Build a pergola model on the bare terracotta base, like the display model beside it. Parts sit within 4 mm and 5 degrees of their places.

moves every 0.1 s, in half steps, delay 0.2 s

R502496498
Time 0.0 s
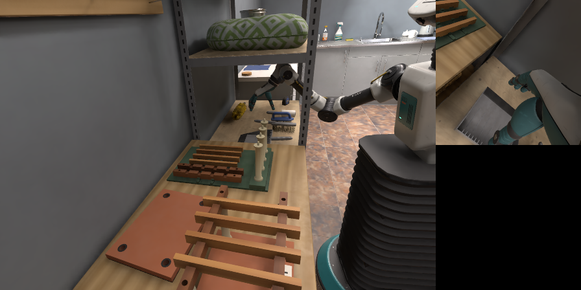C528 R553611545500600499401500515096t515488623i521606624m504606625r487607622l472604602e636614527

hold
Ri501500500r500489501l500498501
Ri502500500m501500500r500458494l502476507
Ri502500500m502500500r502437467l506446496
Rm502500500r503450448l507439468
Rl505462455
Rl501489465
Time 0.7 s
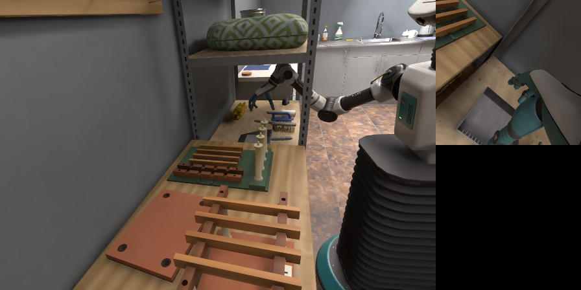C528 R553611545500600499401500515096t515488623i523605624m505606625r488562613l474576609e636614527

Rl500500486
Rt500501500i500499500m500499500r500501495l500501494
R505502505502502502500t500512501i500485501m500488500
R511510517505506503500
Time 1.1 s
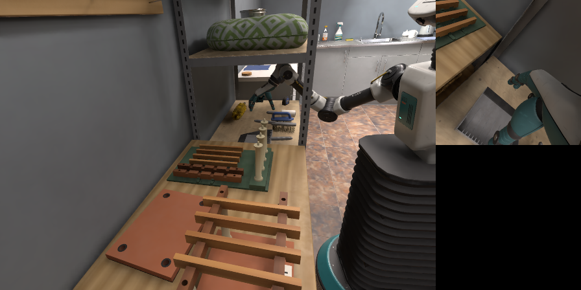C528 R553611545500600499401500515096t515488623i523606624m506606625r490539571l478538563e636614527

R520522533509512505500t500514501i501487500m500488500r500500499
R528532548511518504500t500512500i501489500m500488500
R536538561515524506500t500513500i500488500m500488500
R543540566519526505500t500512500i500490500m500488500
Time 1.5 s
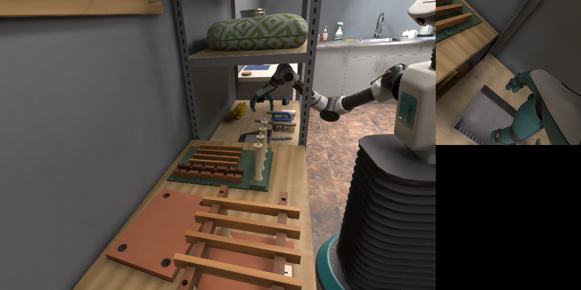C528 R555614549499600502402498519077t515500624i523590625m506594625r490540566l478539560e641614529

R549542563521524505500t500505500i500495500m500495500
R550538557523524502500t500503500i500497500m500495500
R551534551525522502500t500498500i500499500m500499500
R552532546526522500500t500506499i500496499m500496499r500500499l500501499
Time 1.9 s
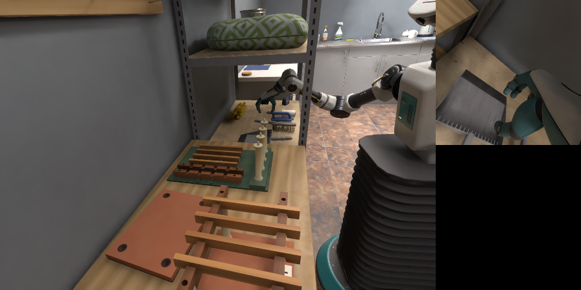C528 R563622562497599514407492535050t515514624i524578625m506580625r490540566l478539560e657614535

R555530540526522498500t500500499i500499500m500499500r499500500
R556528532526522498500t500508499i500497500m500496499r500500499
R555526526526522500500t500500501i500502500m500499500r500500501l501500500
R556524521526520500500t500500501i500502500
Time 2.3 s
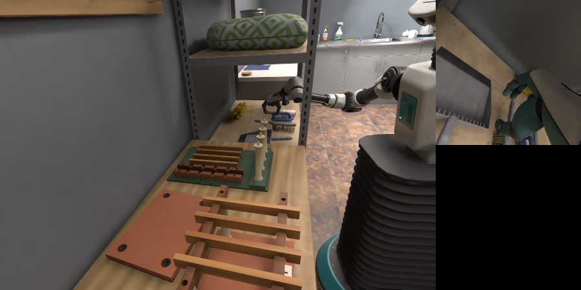C528 R573629573500595531413485547044t515517624i524575625m506577625r490540566l478539559e671610539

R557522515526520500500
R560520511526522500500
R563520504525522502500
R564516498525522504500r500500499
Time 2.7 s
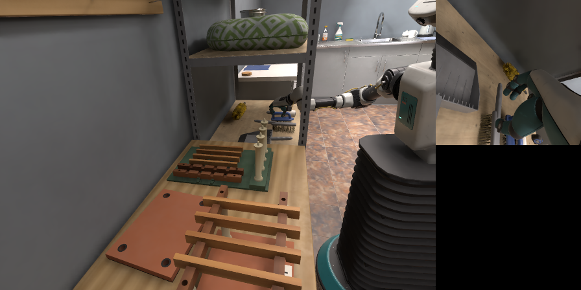C528 R584634578506588547420476555044t515517625i524577625m506576625r490540567l479539559e682607541

R568514493525522506500
R573514488524522508500
R578512481524520508500
R583510475524520510500
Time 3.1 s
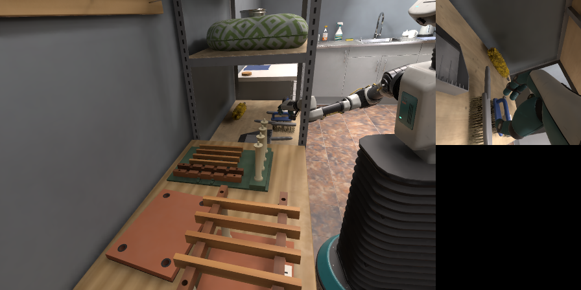C528 R597638579511579560430463561044t515517625i524577625m506576625r490540566l479539559e690606539

R588510468522520513500
R589512463518520513500
R589510459514516512500
R588512457510514511500
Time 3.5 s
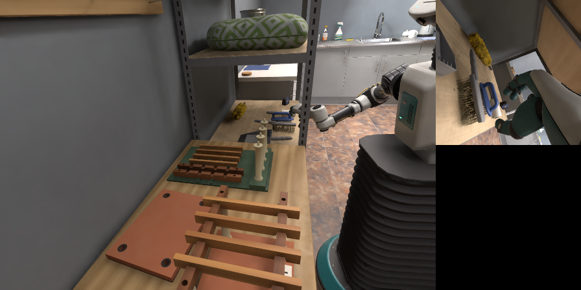C528 R613641575515569571442448563044t515517625i524577625m506576625r490540566l479539559e699604537

R584510456506512509500
R578512457501512508500
R567510463499508506500
R552508471496506503500
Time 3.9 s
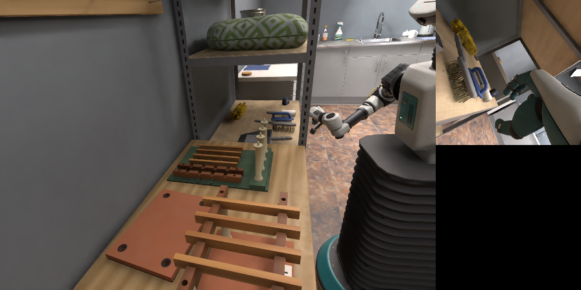C528 R631643567516565574453439563044t515517625i524577625m506576625r490540566l479539559e709602534

R531504481
hold
hold
hold
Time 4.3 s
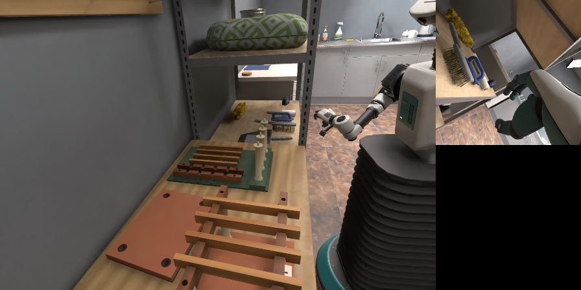C528 R642645562517566573457438566044t515517625i524577625m506576625r490540566l479539559e715597533

hold
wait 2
R499496496
R497496494
hold
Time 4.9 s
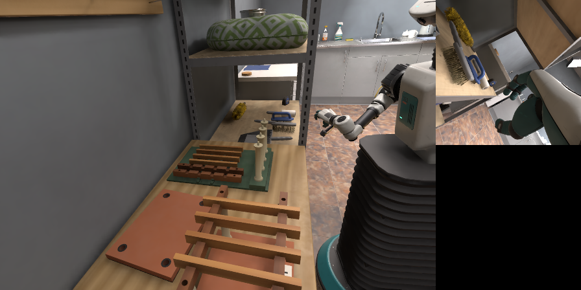C528 R642645561517566573457439566044t515517625i524577625m506576625r490540566l479539559e715598532

hold
hold
E503500
E518501
E546503
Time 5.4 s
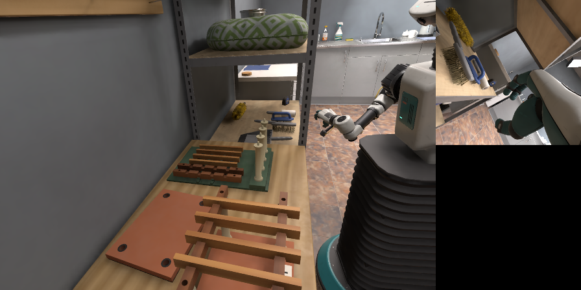C528 R642645561517566573457439566044t515517625i524577625m506576625r490540566l479539559e715598531

E581505
E613507
E636508
E648509
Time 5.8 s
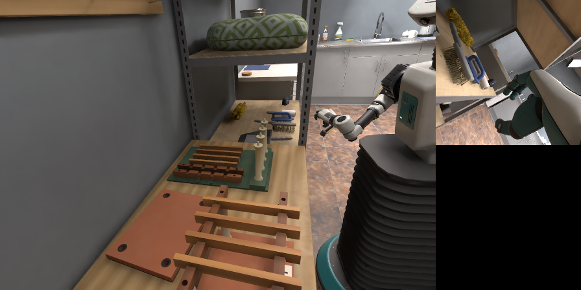C528 R642645561517566573457439566044t515517625i524577625m506576625r490540566l479539559e715598532

E647509
E633508
E605507
E569505
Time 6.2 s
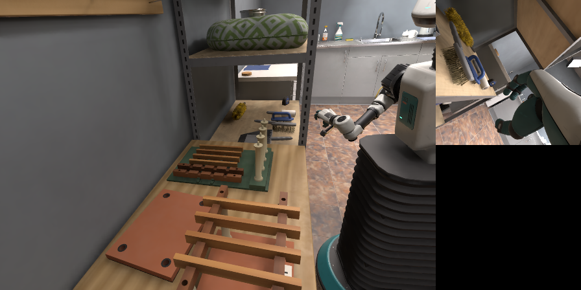C528 R642645561517566573457439566044t515517625i524577625m506576625r490540566l479539559e715598532

hold
hold
hold
hold
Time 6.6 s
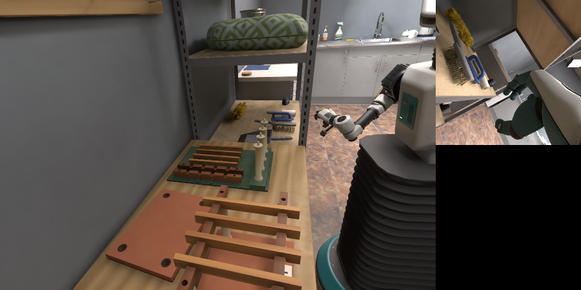C528 R642645561517566573457439566044t515517625i524577625m506576625r490540566l479539559e715598532

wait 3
R499492498e500496500
R499480498501500502500e505490496
R499464498e510482490
R500450497e508466494
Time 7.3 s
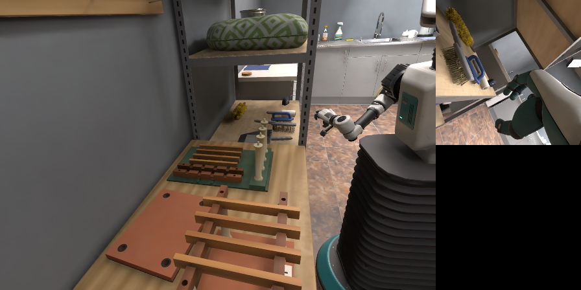C528 R642645561517566573457439566044t515517625i524577625m506576625r490540566l479539559e716598531

R500438497e500444510
R499442498e504454502
R499448498e509468491
R499454498e513478481
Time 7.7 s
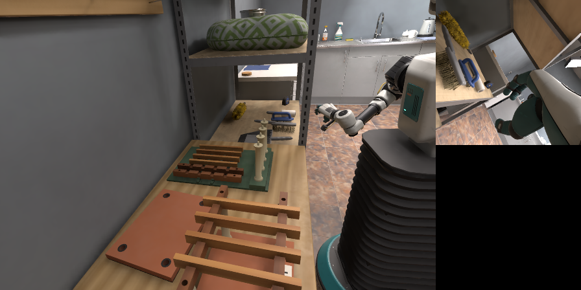C528 R642636561517566573458438566044t515517625i524577625m506576625r490540566l479539559e717592531

R499452498e511472485
R499454498e510474483
R498452497e508470487
R498456497e508472487
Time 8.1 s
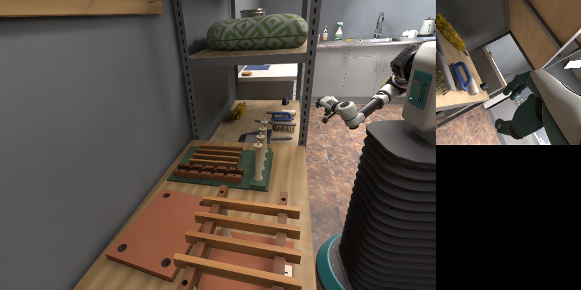C528 R642626561517566573458438566044t515517625i524577625m506576625r490540566l479539559e719586529

R498458497e506472488
R499466498e509482479
Re507492475
hold
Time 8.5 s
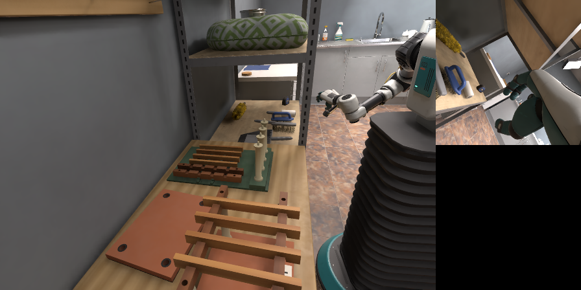C528 R642617561517566573458438566044t515517625i524577625m506576625r490540566l479539559e721581525

R498500497499500498500
R496496498
hold
hold
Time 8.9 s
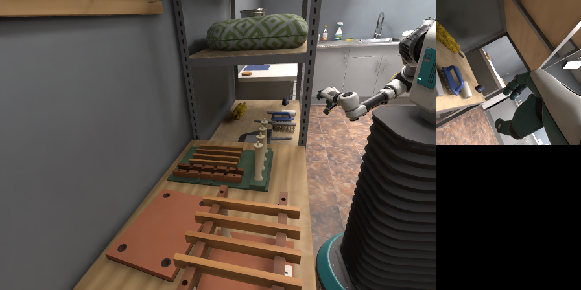C528 R643615561517566573458438566044t515517625i524577625m506576625r490540566l479539559e722581521

E498500
E486499
E465498
E436497
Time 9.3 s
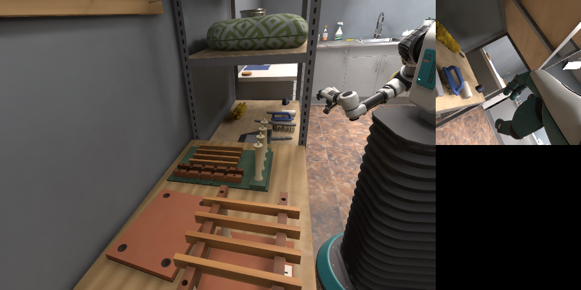C528 R642615561517567573457439566044t515517625i524577625m506576625r490540566l479539559e722580522

E406496
E379495
E356494
E337493
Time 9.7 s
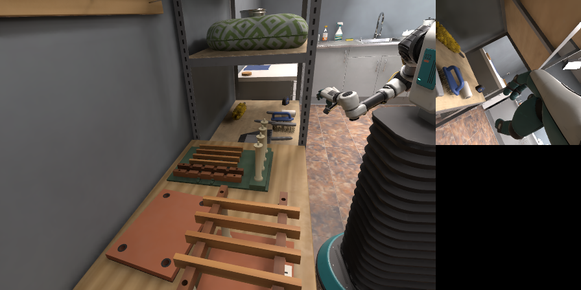C528 R642615561517567573457439566044t515517625i524577625m506576625r490540566l479539559e722580522

E326493
E322493
E324493
E333493
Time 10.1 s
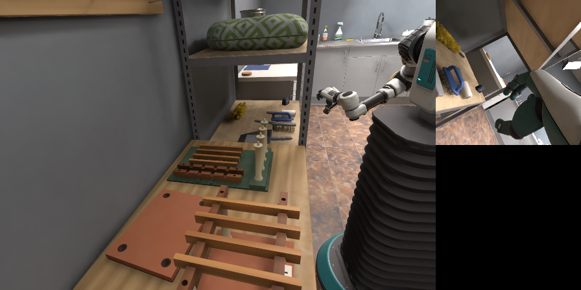C528 R642615561517567573457439566044t515517625i524577625m506576625r490540566l479539559e722580522

E349494
E371495
E397496
E428497
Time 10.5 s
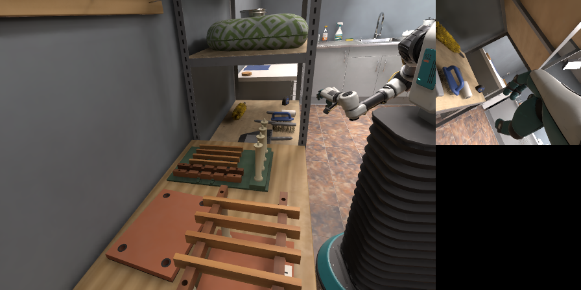C528 R642615561517567573457439566044t515517625i524577625m506576625r490540566l479539559e722580522

E459498
hold
hold
hold
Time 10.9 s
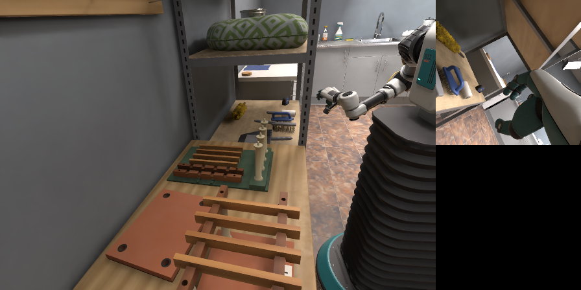C528 R642615561517567573457439566044t515517625i524577625m506576625r490540566l479539559e722580522

hold
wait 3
B501504500
B502510500
B503517499
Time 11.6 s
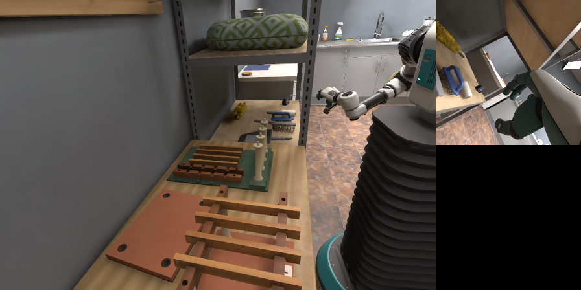C528 R642615561517567573457439566044t515517625i524577625m506576625r490540566l479539559e722580522

B504523499
B505530499
B506536499
B507542498
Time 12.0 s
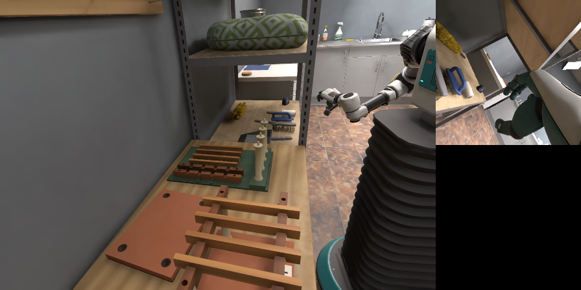C528 R640615554517567573458439567044t515517625i524577625m506576625r490540566l479539559e720581516

B509547498
B510552498
B510556498
B510561498
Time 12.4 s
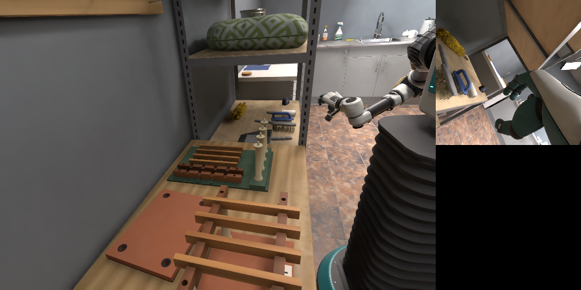C528 R635615537518567572458439567044t515517625i524577625m506576625r490540566l479539559e715581500

B511565498
B512568498
B513572498
B513573497
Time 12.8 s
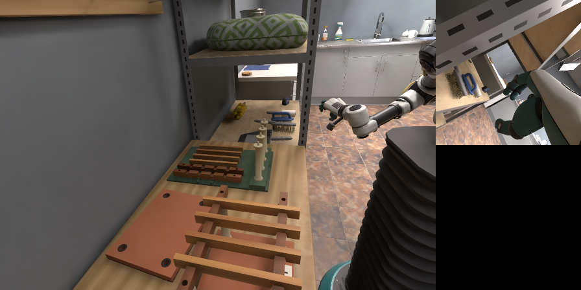C528 R628615513518567572458439567044t515517625i524577625m506576625r490540566l479539559e707581477

B513575497
B513576497
B514578498
B514576497
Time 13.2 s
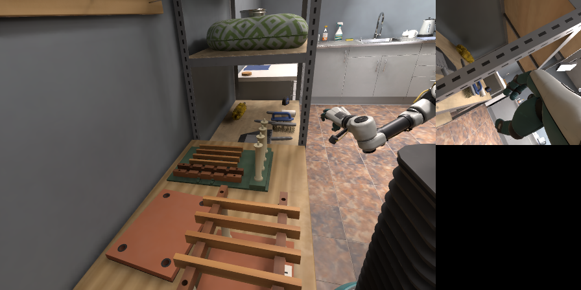C528 R618615485519567572459439567044t515517625i524577625m506576625r490540566l479539559e698580448

B514577497
B513575497
B513574498
B512571498
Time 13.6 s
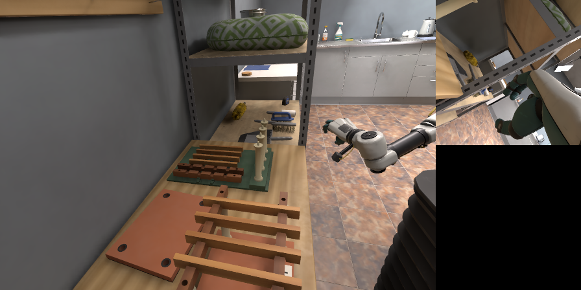C528 R608615455519567572459439568044t515517625i524577625m506576625r490540566l479539559e688580417

B512569498
B512565497
B511562497
B510557498
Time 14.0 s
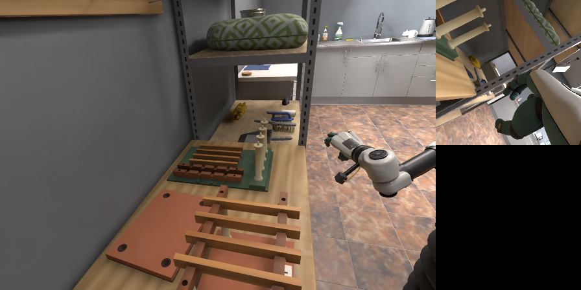C528 R599615427520567572460439568044t515517625i524577625m506576625r490540566l479539559e678580389

B509553499
B508547499
B507541498
B506535498
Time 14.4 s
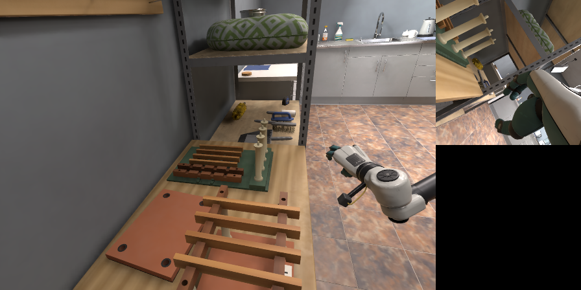C528 R591615406520567572460439568044t515517625i524577625m506576625r490540566l479539559e670580366

B506530499
B504524500
B503517500
B502511499
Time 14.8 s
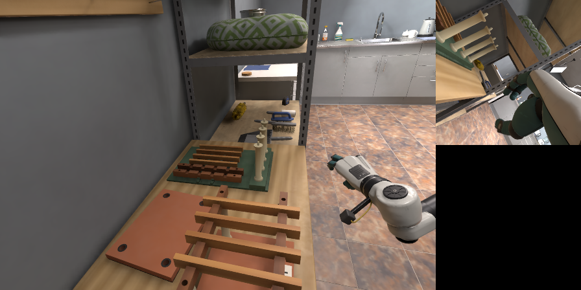C528 R587615393520567572460439568044t515517625i524577625m506576625r490540566l479539559e665580352

hold
hold
hold
hold
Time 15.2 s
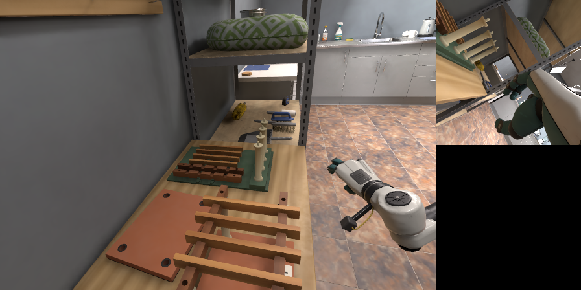C528 R586615389520567572460439568044t515517625i524577625m506576625r490540566l479539559e663580347

hold
hold
hold
hold
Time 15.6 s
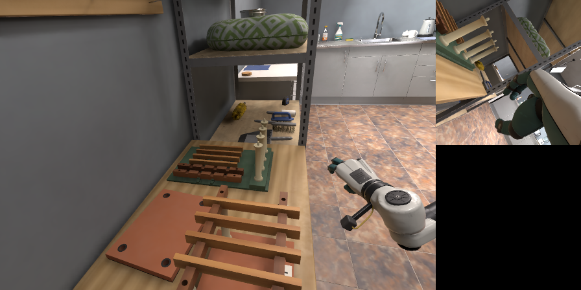C528 R586615389520567572460439568044t515517625i524577625m506576625r490540566l479539559e663580347

hold
R493500516
R485502537498502499500
R469502561497506501500
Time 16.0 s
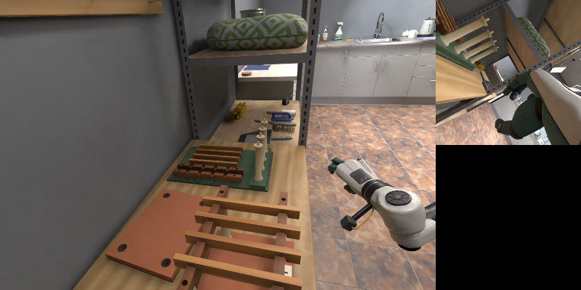C528 R586615389520567572461439568044t515517625i524577625m506576625r490540566l479539559e663580347

R453500575493508503500
R440488581488510505500
R433472581485512505500
R428458574482514508500
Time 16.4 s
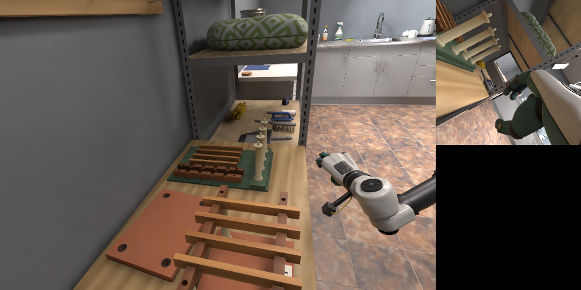C528 R580616402522569569464441572044t515517625i524577625m506576625r490540566l479539559e656576355

R426448566478514510500
R425436556475510511500
R426430547472508511500
R430430535470504512500
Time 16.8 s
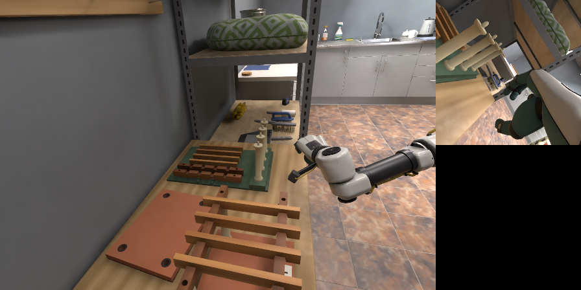C528 R566608416524579556474450583044t515517625i524577625m506576625r490540566l479539559e643572364

R433432527467502513500
R436436522469498514500
R437444521467496516500
R440456518469494517500
